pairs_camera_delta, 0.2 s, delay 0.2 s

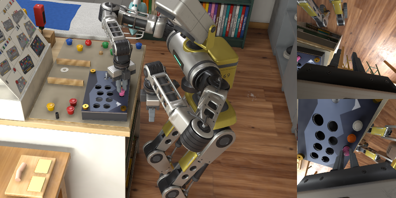R -115 -46 1754, -4 76 65, 82 -35 46, 17. L 12 60 1556, -4 76 65, 2 65 -76, 34. Base. Camera 2071, 4 -76 -65

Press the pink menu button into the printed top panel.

R: position x=-1 y=+21 z=+17 rotation rx=-0.1 ry=+0.0 rz=+0.1 grip=-9 | L: position x=+0 y=+0 z=+0 | base forward=+0 left=+0 turn_left=+0.0
